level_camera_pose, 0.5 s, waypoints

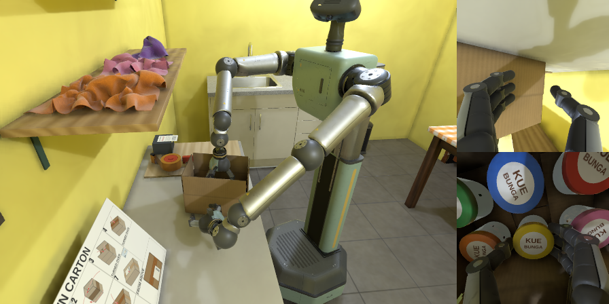R -44 719 952, -1 100 0, -96 -1 29, 62, tips 0 -39 145, 23 33 146, 0 40 147, -23 33 146. L -106 710 743, -38 42 82, -91 0 -42, 59, tips 0 39 145, 23 -38 147, 0 -38 147, -23 -38 147. Base. Camera 786, 0 50 87, 100 1 0
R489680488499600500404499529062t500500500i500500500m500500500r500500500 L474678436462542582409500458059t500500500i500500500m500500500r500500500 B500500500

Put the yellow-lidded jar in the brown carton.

R489680488499600500404499529073t500494500i500510500m500504500r500510500 L474678436462542582409500458060
